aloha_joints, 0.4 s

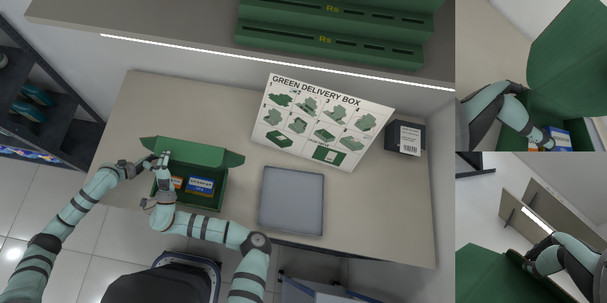R joints 66 24 -76 102 -18 -101 129, 548 45 1076, 95 16 -27, 28 -1 96, 0, tips 12 34 104, 18 43 106, 2 46 106. L joints 32 33 -26 89 91 -47 82, 555 80 919, 0 -99 -12, -86 -6 51, 81, tips 12 10 103, 18 -89 104, 3 -89 105. Torso joints 267. Base. Camera 314 -193 1861, 34 6 -94, 19 -98 1
[0.554, 0.574, -0.447, 1.546, 1.582, -0.813, 1.435, 1.00, 0.012, 0.010, 0.103, 0.018, -0.089, 0.104, 0.003, -0.089, 0.105, 1.154, 0.424, -1.326, 1.782, -0.310, -1.755, 2.257, 0.00, 0.012, 0.034, 0.104, 0.018, 0.043, 0.106, 0.002, 0.046, 0.106, 0.267, 0.000, 0.000, 0.000]

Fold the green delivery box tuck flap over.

[0.552, 0.575, -0.448, 1.547, 1.581, -0.813, 1.437, 1.00, 0.012, 0.010, 0.103, 0.018, -0.089, 0.104, 0.003, -0.088, 0.105, 1.167, 0.432, -1.190, 1.912, -0.039, -1.779, 2.089, 0.00, 0.018, 0.069, 0.081, 0.015, 0.016, 0.089, 0.004, 0.031, 0.098, 0.268, 0.000, 0.000, 0.000]
